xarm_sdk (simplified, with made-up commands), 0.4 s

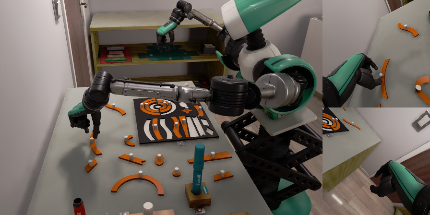R 419 -378 115, 0 0 -100, 96 26 0, 15, tips 15 25 124, 15 68 125, 6 44 74, -9 40 65, -21 39 59. L 745 222 45, 0 0 -100, -64 77 0, 15, tips 15 -26 125, 15 -68 125, 7 -43 74, -10 -40 66, -21 -39 59. Base. Camera 628 999 550, -12 -87 -48, -99 14 0
right.set_servo_cartesian([418.6, -377.9, 115.0, 180.0, 0.0, 105.4])
right.set_gripper_position(137)
right.move_thumb(14.9, 25.4, 124.3)
right.move_index(15.3, 68.2, 125.0)
right.move_middle(6.5, 43.5, 74.0)
right.move_ring(-9.5, 39.7, 65.5)
right.move_little(-21.0, 38.5, 59.1)
left.set_servo_cartesian([745.2, 222.0, 45.2, 179.9, 0.2, -140.0])
left.set_gripper_position(136)
left.move_thumb(14.7, -25.6, 124.5)
left.move_index(15.1, -68.4, 125.4)
left.move_middle(6.6, -43.5, 73.7)
left.move_ring(-10.1, -40.3, 66.2)
left.move_little(-21.5, -38.8, 59.2)
base.move(0.0, 0.0, 0.0)

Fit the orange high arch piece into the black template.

right.set_gripper_position(140)
right.move_thumb(14.9, 25.5, 124.3)
right.move_index(15.2, 68.0, 125.0)
right.move_middle(6.4, 43.6, 74.2)
right.move_ring(-9.6, 39.1, 65.4)
right.move_little(-20.7, 38.5, 59.1)
left.set_servo_cartesian([745.6, 221.8, 26.0, 179.9, 0.2, -140.0])
left.set_gripper_position(62)
left.move_thumb(14.7, -31.6, 124.5)
left.move_index(15.1, -63.4, 125.4)
left.move_middle(6.5, -42.9, 73.0)
left.move_ring(-10.2, -40.2, 65.9)
left.move_little(-21.2, -38.9, 59.3)
base.move(0.1, -0.1, 0.0)
